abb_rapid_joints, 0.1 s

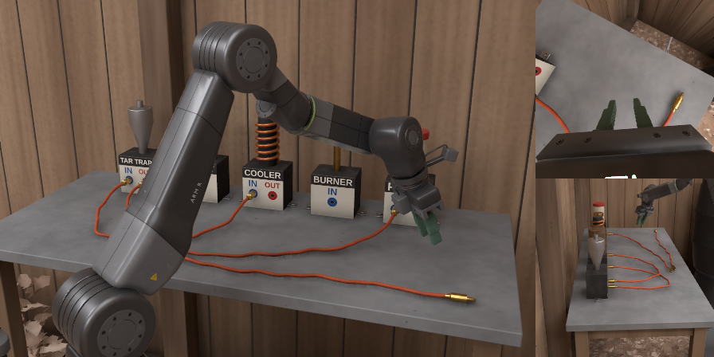R joints 6 42 71 -11 47 29, 696 -158 82, 35 -18 -92, -47 -89 0, 30. Torso joints 345. Base. Camera -312 -729 589, 66 68 -33, 71 -70 -1
MoveAbsJ [5.5,41.5,70.8,-11.4,46.8,28.5], vmax, fine, tool0;
g_MoveTo 30.3;
Set_torso [345.0];
Set_base [0.0,0.0,0.0];

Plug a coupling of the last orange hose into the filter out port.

MoveAbsJ [7.7,40.3,74.0,-15.5,46.2,37.8], vmax, fine, tool0;
Set_base [-0.1,0.0,0.0];
